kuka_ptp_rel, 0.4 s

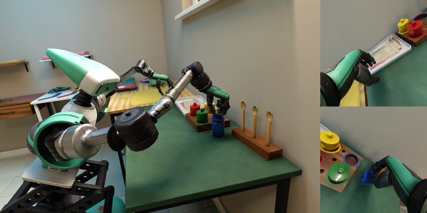R joints 133 34 -84 80 74 -80 46, 722 -132 882, 0 1 -100, 100 1 0, 7, tips 15 36 124, 24 58 125, 6 58 125, -10 43 56, -22 42 51. L joints 125 77 -68 120 76 -78 40, 587 284 902, 18 -1 -98, -98 5 -18, 41, tips 14 -19 124, 21 -75 125, 4 -75 126, -13 -75 122, -28 -77 109. Torso joints 33. Base. Camera 397 -838 1189, 12 94 -31, 98 -16 -11

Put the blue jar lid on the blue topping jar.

R: PTP_REL {A1 -0.49, A2 0.35, A3 -0.11, A4 0.65, A5 -0.36, A6 0.35, A7 0.38}
R: GRIP(0.0)
L: GRIP(41.1)
